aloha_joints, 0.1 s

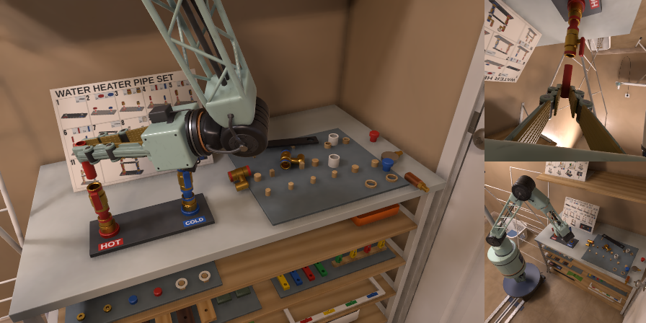R joints 23 39 117 52 93 -161, 575 55 255, -22 95 -21, -97 -23 1, 21. Torso joints 11. Base. Camera 136 -496 623, 75 35 -55, 40 -92 -4
[0.407, 0.679, 2.043, 0.906, 1.618, -2.802, 0.12, 0.011, 0.000, 0.000, 0.000]

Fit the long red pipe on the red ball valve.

[0.403, 0.689, 2.050, 0.912, 1.607, -2.813, 0.00, 0.011, 0.000, 0.000, 0.000]
